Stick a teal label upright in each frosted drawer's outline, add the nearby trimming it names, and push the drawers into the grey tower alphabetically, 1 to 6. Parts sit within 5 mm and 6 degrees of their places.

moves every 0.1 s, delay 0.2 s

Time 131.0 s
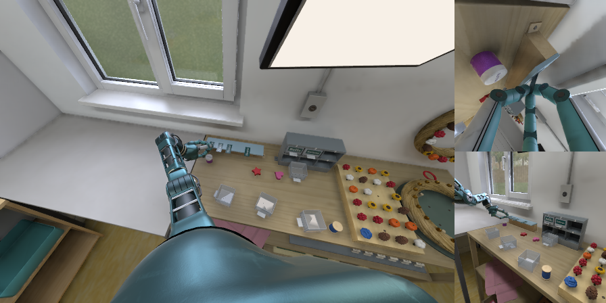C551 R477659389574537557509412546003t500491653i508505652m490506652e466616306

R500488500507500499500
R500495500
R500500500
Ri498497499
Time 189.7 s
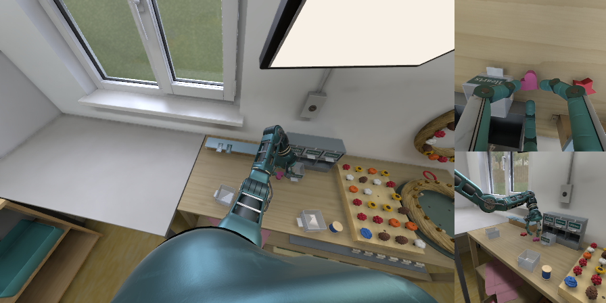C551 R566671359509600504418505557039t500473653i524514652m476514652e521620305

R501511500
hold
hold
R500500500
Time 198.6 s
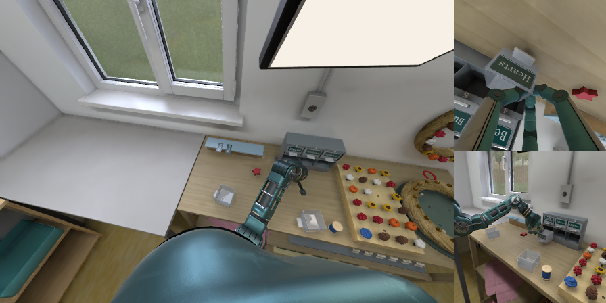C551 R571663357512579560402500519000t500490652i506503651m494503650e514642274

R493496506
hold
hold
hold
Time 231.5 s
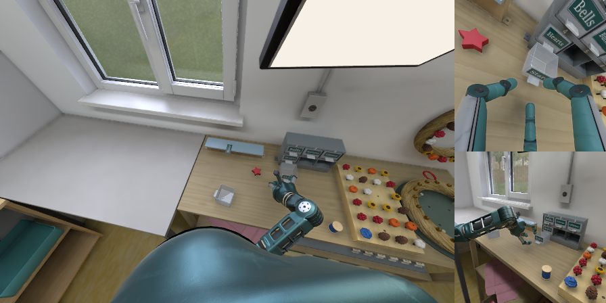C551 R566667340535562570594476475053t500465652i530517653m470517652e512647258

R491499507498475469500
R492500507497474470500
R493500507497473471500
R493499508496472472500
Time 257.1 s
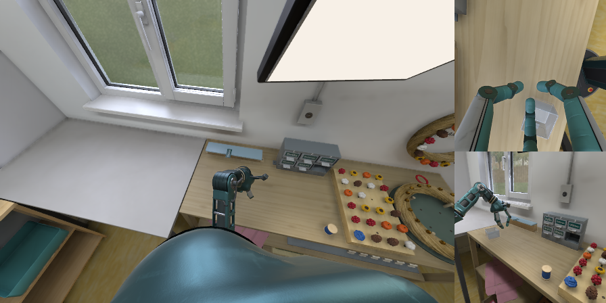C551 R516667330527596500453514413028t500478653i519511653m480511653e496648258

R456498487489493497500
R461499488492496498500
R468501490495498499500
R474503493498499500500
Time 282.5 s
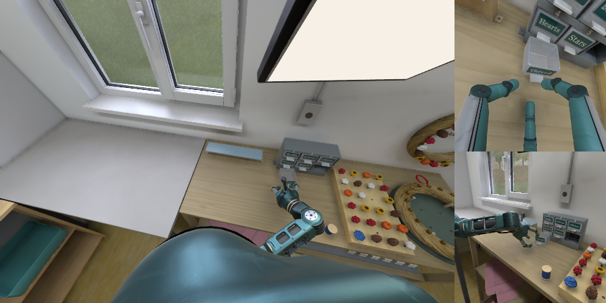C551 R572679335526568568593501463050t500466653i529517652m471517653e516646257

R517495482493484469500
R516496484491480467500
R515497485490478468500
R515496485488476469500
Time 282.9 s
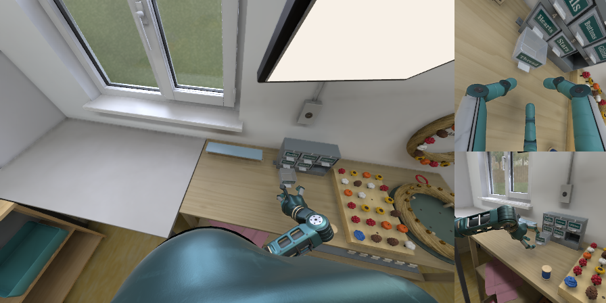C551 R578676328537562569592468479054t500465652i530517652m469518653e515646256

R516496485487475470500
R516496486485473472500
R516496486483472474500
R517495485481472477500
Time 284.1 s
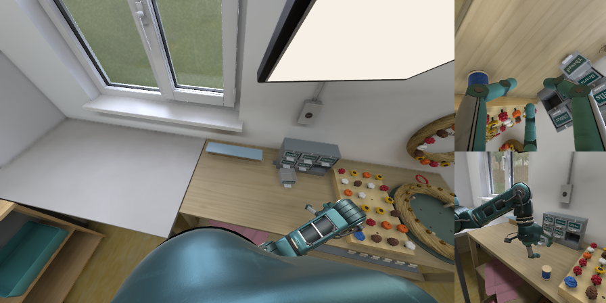C551 R599670308514584553479450584054t500465652i530517652m469518653e534638266

R513496490476481499500
R513496490478484501500
R513497489480486502500
R515498487484490502500
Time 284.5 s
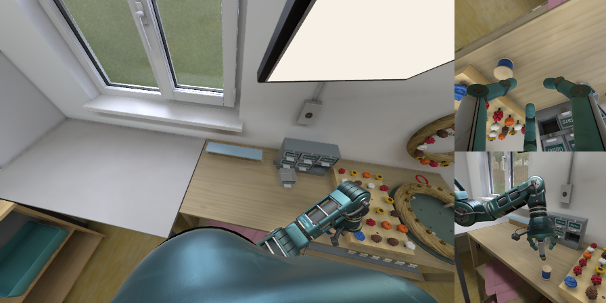C551 R604669303505596526454479586054t500465652i530517652m469518653e540633272

R516499486488493501500
R513503488493496500500
R508508492497498500500
R504507495
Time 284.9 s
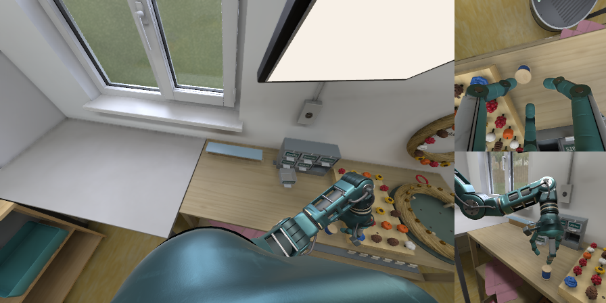C551 R611669297500600501440499580054t500465652i530517652m469518653e546626276

hold
R500501500
hold
hold
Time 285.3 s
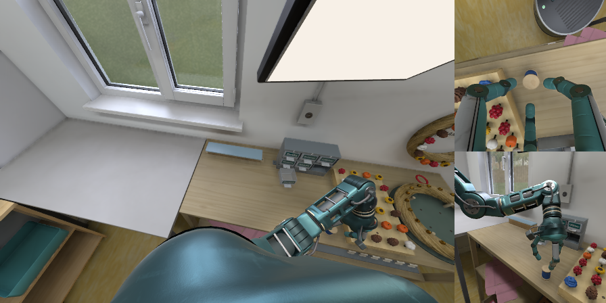C551 R613671295500600500439500579054t500465652i530517652m469518653e547626276

R499504500
R499511500
R499517500
R499519500
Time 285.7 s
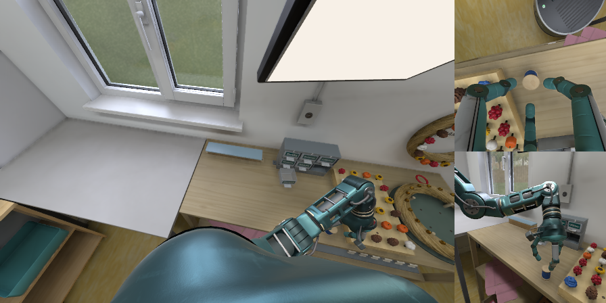C551 R613673295500600500439500579054t500465652i530517652m469518653e546627276

R499517499
R499513500
R500508500
hold
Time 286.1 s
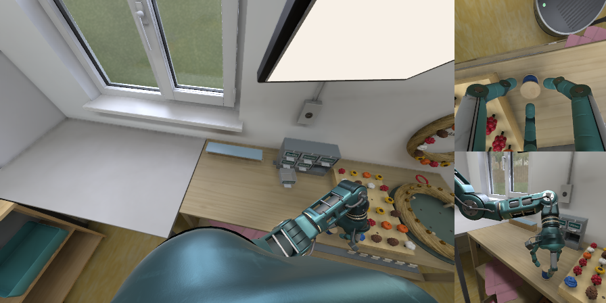C551 R612680295500600500439500579054t500465652i530517652m469518653e545628275

hold
Rt500501500m501500500
Rt500506500i495497500m506497500
Rt500512500i490494500m510494500
Rt500512500i490494500m511494500
Rt500505500i496498500m504498500
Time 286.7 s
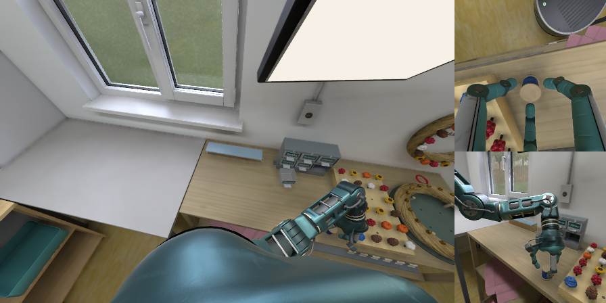C551 R613681295500600500439500579048t500468653i528516652m472516653e545628275

Rt500503499i495497498m505497498
Rt500507496i490494495m510494495
Rt500511495i486492493m514492493
Ri487493494
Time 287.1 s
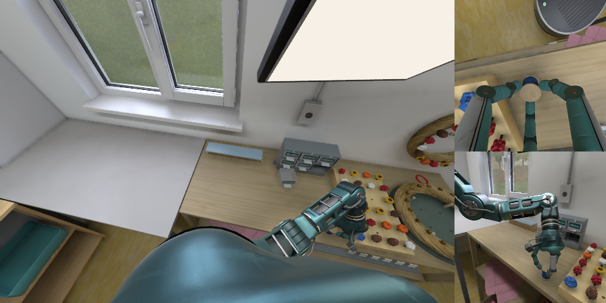C551 R613681295500600500439500579035t500475653i522513652m478513653e545628275

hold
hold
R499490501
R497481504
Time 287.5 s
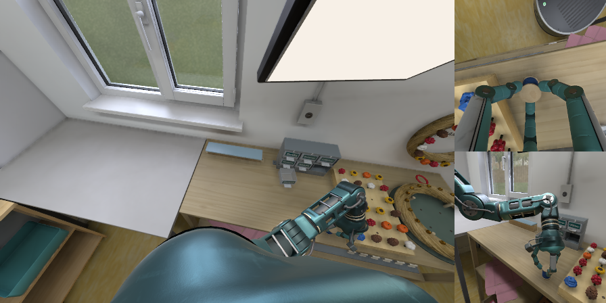C551 R613681295500600500439500579032t500476652i522512652m479512652e545628275

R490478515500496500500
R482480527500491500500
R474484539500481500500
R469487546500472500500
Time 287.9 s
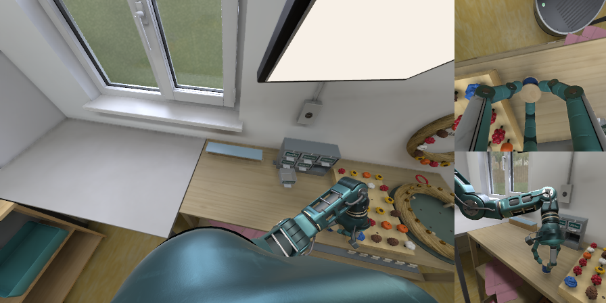C551 R611675298500600500437500578032t500476652i522512652m479512652e544628277

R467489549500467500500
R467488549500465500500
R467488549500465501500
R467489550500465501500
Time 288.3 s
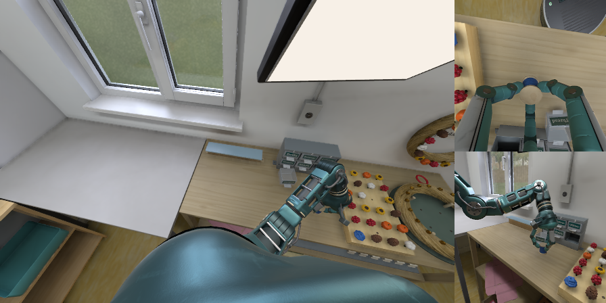C551 R597668318501600500411501545028t500478651i520512651m481511651e534631284

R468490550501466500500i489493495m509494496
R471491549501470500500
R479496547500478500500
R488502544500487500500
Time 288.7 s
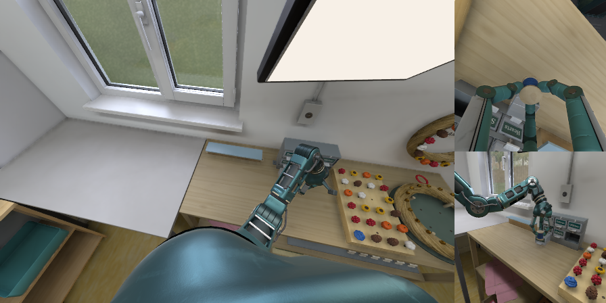C551 R583664340500600499400500495028t500478651i520512651m481511651e528630290

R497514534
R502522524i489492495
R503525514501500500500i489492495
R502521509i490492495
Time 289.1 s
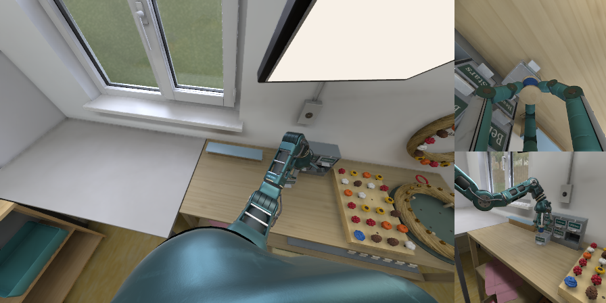C551 R578667356500600499402500479028t500478651i520512651m481511651e528623298

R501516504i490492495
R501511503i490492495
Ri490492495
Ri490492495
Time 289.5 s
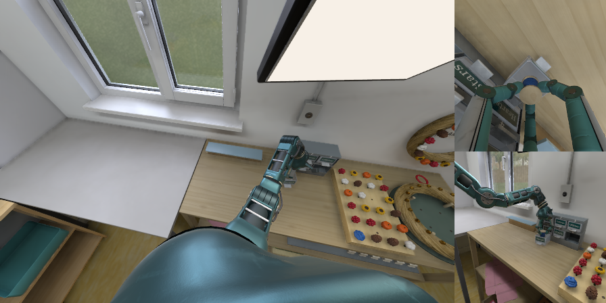C551 R579675360500600499402500478028t500478651i520512651m481511651e528622300

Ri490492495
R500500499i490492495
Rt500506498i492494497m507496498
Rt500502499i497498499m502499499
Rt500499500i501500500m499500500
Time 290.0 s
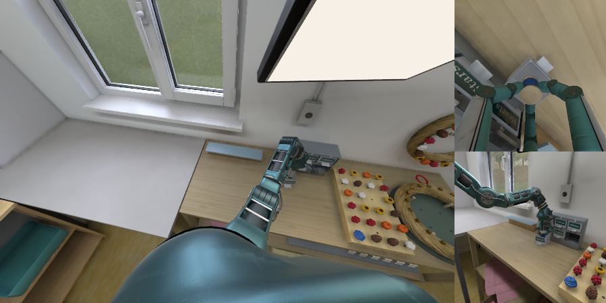C551 R579676360500600500402500478028t500478651i520512651m481511651e528622300

Rt500499500
Rt500498500i501501500m499501500
Rt500498500i502501500m498501500
Rt500497500i502501500m497502500
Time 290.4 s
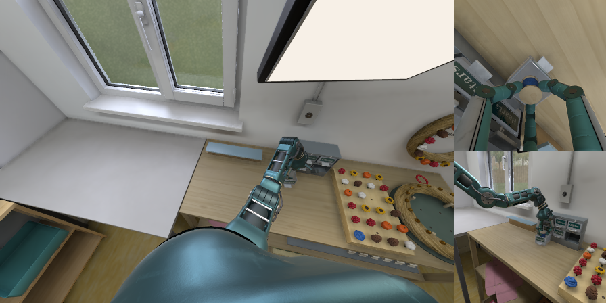C551 R579676360500600500402500478031t500476651i522512652m480512651e528622300

Rm498501500
hold
Rm499500500
Rt500498500i501501500m498501500
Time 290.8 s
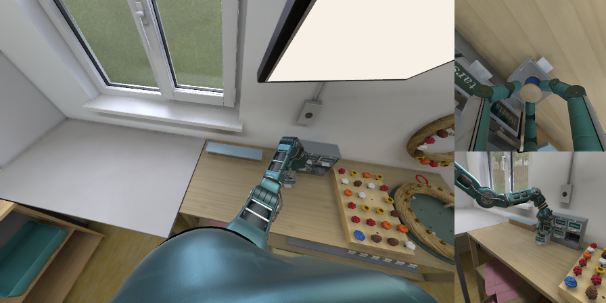C551 R579676360500600500402500478037t500473651i523513652m477513651e528622300

Rt500498501i502501501m498501501
Rt500498501m498501501
Rt500498501i502501501m498501501
hold
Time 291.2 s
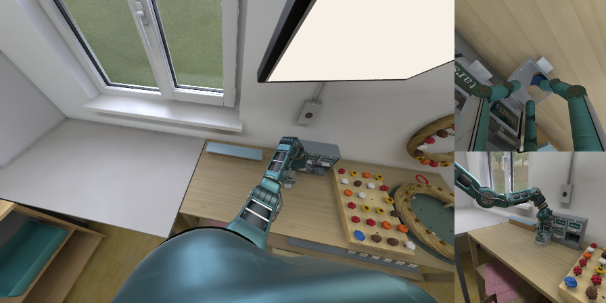C551 R579676360500600500402500478040t500471652i525514652m476514652e528622300

R500499499t500503500i498499500m502499500
R499494495502502501500t500509500i495497500m507496500
R499489491505504502500t500508500m509495500
R500488491511509504500i499500500m504498500
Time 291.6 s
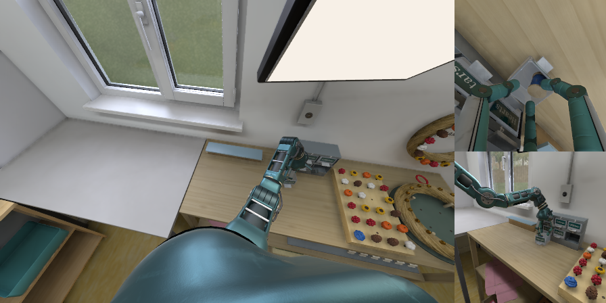C551 R579676360500600500402500479040t500472652i525514653m475514652e528623299

R501489493516514507500t500501500i499499500
R502492494520519510500t500504499i494496498m504498498
R502494495523522511500t500502500i498499500m502499500
R502495496524523512500t500501500i498499500m500500501
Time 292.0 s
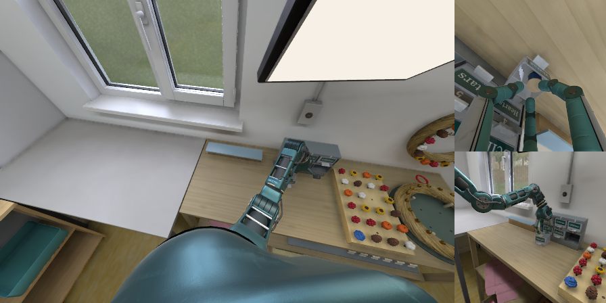C551 R579671357496599515400497491029t500478653i522513653m481511652e528627293

R501495497524524512500t500503499i496498499m504498499
R500495497524524513500t500500501i499499500m501500500
R500496497523524514500t500502499i497498499m504498498
R501497497523525515500t500499501i500500501m499501501
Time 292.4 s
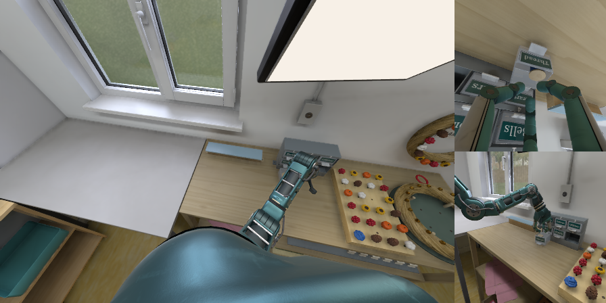C551 R580668357491586550405478520024t500481652i518511652m483510652e527634283

R501497497523525515500t500499500
R500497498522525515500
R500497498522525516500
R500497498522525517500
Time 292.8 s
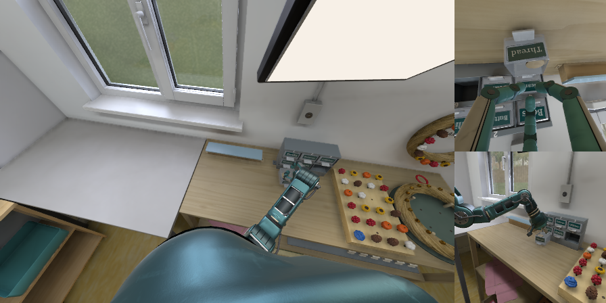C551 R580666356500559581427445541022t500481652i517510652m484509652e521641271

R501497498522525518500
R501496499522525519500
R501496499521526519500
R501497499521526520500
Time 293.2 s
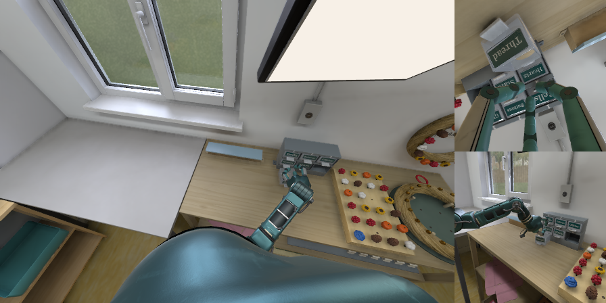C551 R581664356521533592461417539022t500481652i517510653m484510653e515645264

R501497499521525521500
R502497499520525521500
R502497500520525522500
R503498499520524523500
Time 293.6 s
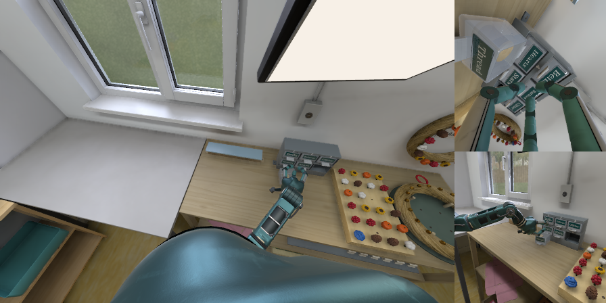C551 R582662355548516586500402518022t500480652i517510653m484510653e510646261

R503499499520524524500
R504499499520524525500
R504500499520524525500
R504501499519524525500
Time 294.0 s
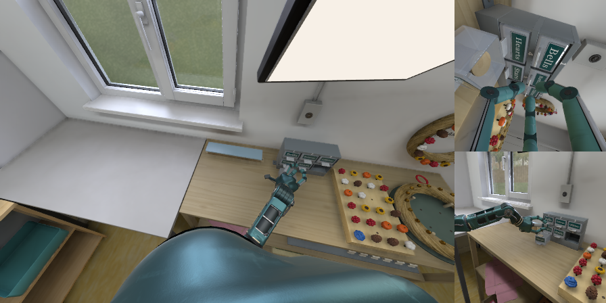C551 R584661354571514569534407484022t500480652i517510653m484510653e508647261

R503502499519523526500
R503502499519522526500
R503503499519522527500
R504503500519521528500
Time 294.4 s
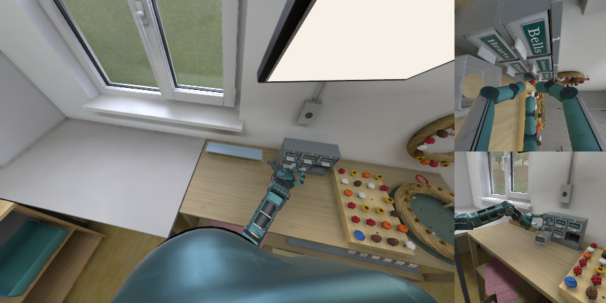C551 R586662353584528547552435445022t500480652i517510653m484510653e509646264

R504503500519521528500
R503503499519520529500
R503504499519519529500
R503504499518519529500
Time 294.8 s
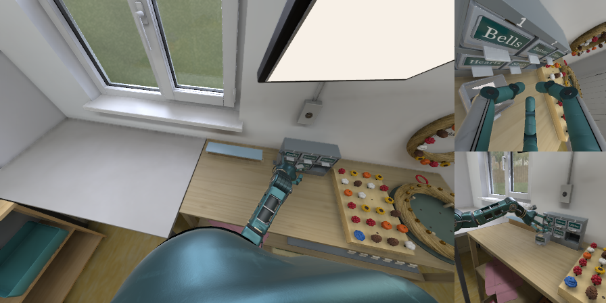C551 R587664353580551531549476416022t500480652i517510653m484510653e513644268

R503504498518518529500
R503503499518518529500
R503504498518517529500
R504504499519516530500
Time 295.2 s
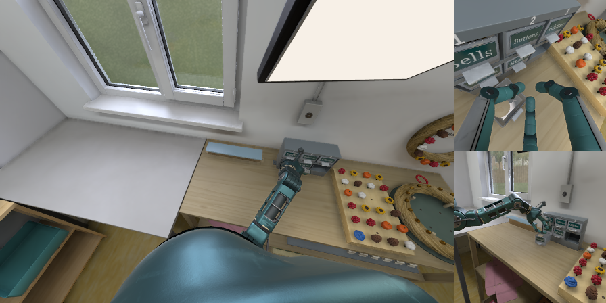C551 R588666353563572529529512405022t500480652i517510653m484510653e516643270

R503505498519515530500
R503505498517513528500
R503505498516512526500
R503505499515511523500
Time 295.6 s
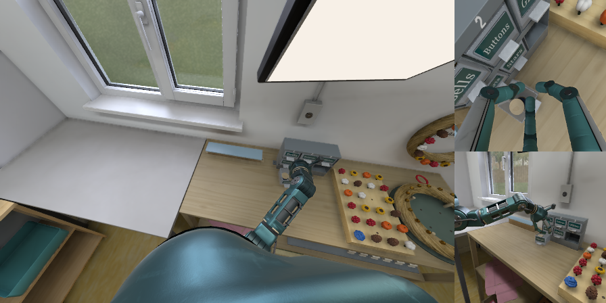C551 R589668352536585538493543410022t500480652i517510653m484510653e521642269

R502506499513509520500
R502506499510507517500
R502507498508506514500
R502507499507505511500
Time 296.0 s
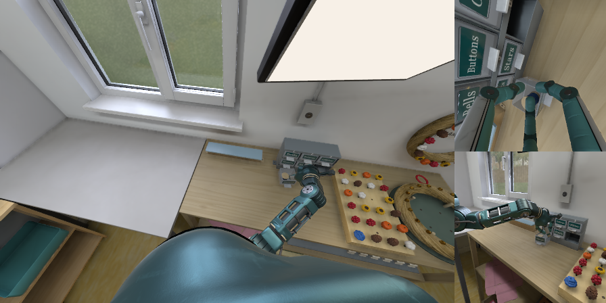C551 R589670352511583554460554426022t500480652i517510653m484510653e524641267

R502508498505503508500
R501504499503502504500
hold
R500500500
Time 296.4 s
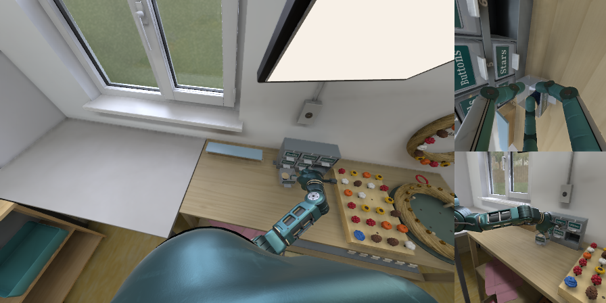C551 R590673352502579561447553433022t500480652i517510653m484510653e525641266

hold
R500501501
R500508504499499499500
R501515507
R501517507500499499500
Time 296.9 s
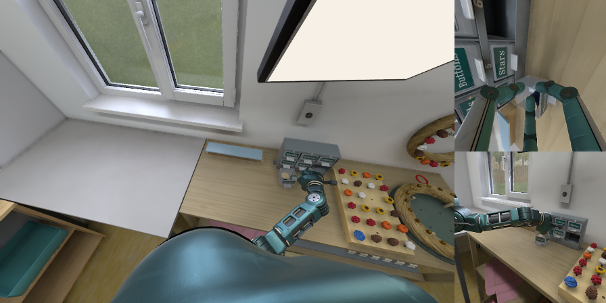C551 R590674352502579562447553434022t500480652i517510653m484510653e526641267

R500513506
R499508503
hold
hold
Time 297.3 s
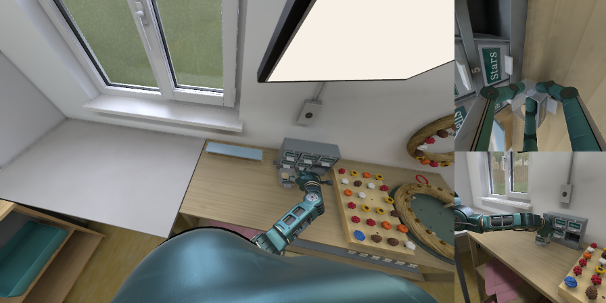C551 R590680355502579561448553433022t500480652i517510653m484510653e527640268

hold
Rt500505500i495497500m505497500
hold
Rt500505500i495497500
Rt500505500i495497500m505497500
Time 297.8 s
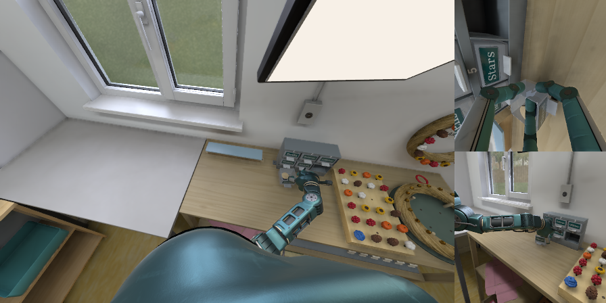C551 R590680355502579561448554433018t500483652i515509653m485509653e527640268

Rt500505500i495497500m505497500
Rt500505500i495497500m505497500
Rt500505500i494497499m501499499
Rt500506500i499499499
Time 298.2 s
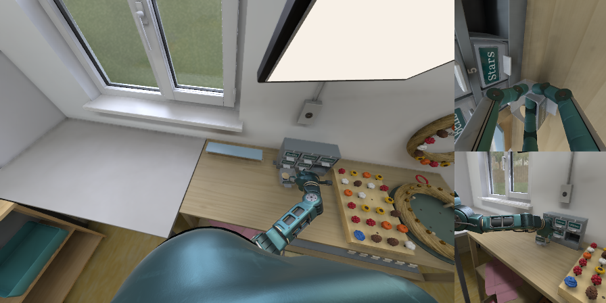C551 R590680355502579561448554433007t500488653i510506653m490506654e527640268

Rt500503499i497498498m504498498
Rt500509494i487492492m515491492
R500500500t500517488i477487483m526485483
Rt500522485i471483476m532482475
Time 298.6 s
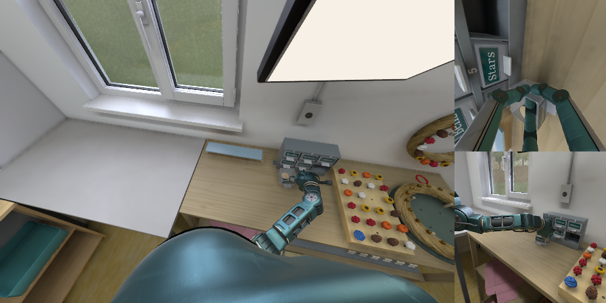C551 R590680355502579561448554433004t500492654i508505653m489506653e526640268

R502496497t500519488i475485480m528484479
R505491491t500514491i480489485m523487484
R515488486500501500500i480489486
R529487486502503500500
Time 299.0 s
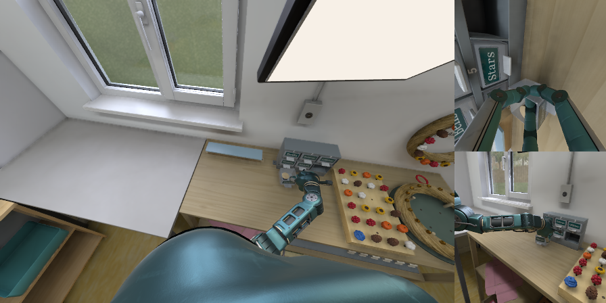C551 R591679354502579561448553433000t500493651i506503652m491505653e527640267

R541488487503505500500t500517490i478487483m526485481
R549491488504507500500t500519488i475486480m528484478
R549492489504508500500t500521486i473484477m530482475
R544493490503507500500
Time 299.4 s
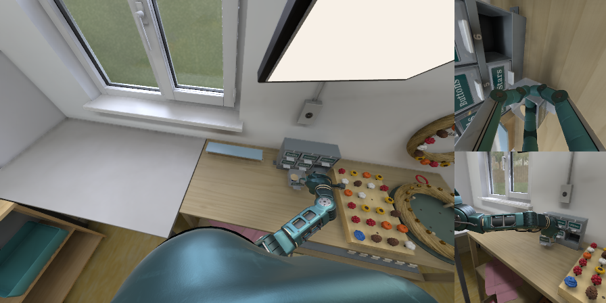C551 R604675348506577563445555437000t500493651i506503652m491505653e536636268

R538494492503506499500
R531494496502505499500t500520487
R524495501501503500500
R517496506
